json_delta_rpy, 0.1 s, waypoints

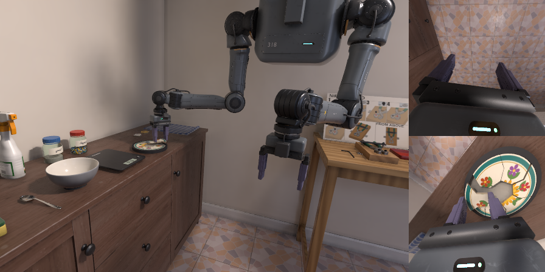R 214 -554 847, 0 0 -100, 93 -36 0, 49. L 454 96 905, 0 0 -100, 0 100 0, 94. Base. Camera 1053 193 1171, -84 -48 -26, -51 86 5

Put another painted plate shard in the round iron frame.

{"right": {"position": {"x": 7.5, "y": 2.6, "z": -3.0}, "rotation": {"roll": 0.0, "pitch": 0.0, "yaw": -6.0}, "grip": 0.40}, "left": {"position": {"x": -0.4, "y": -0.7, "z": -0.2}}, "base": {"forward": 0.0, "left": 0.1, "turn_left": 0.0}}
